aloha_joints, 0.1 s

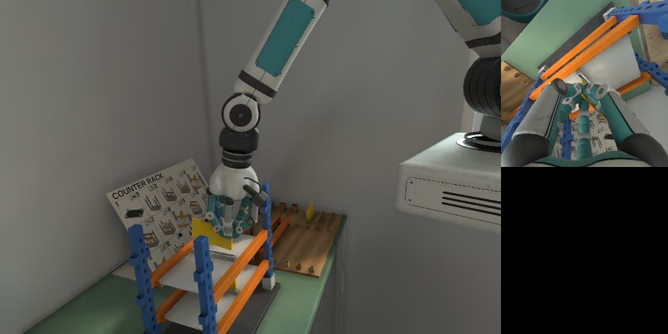R joints -38 30 117 -6 23 22, 462 309 1064, 16 7 -98, 92 35 17, 8, tips 0 -13 145, 8 -4 147, 7 8 146, -7 8 145, -8 -3 147. Torso joints 875. Base. Camera -13 699 1368, 69 -67 -26, -71 -71 -5
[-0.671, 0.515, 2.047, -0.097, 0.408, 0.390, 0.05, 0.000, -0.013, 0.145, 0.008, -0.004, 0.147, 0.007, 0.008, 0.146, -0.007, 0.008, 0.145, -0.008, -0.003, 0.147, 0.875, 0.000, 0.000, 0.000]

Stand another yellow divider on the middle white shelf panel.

[-0.661, 0.522, 2.056, -0.068, 0.379, 0.356, 0.00, 0.000, -0.002, 0.139, -0.002, 0.000, 0.141, -0.005, -0.006, 0.134, 0.004, -0.003, 0.134, 0.003, 0.000, 0.140, 0.875, 0.000, 0.000, 0.000]
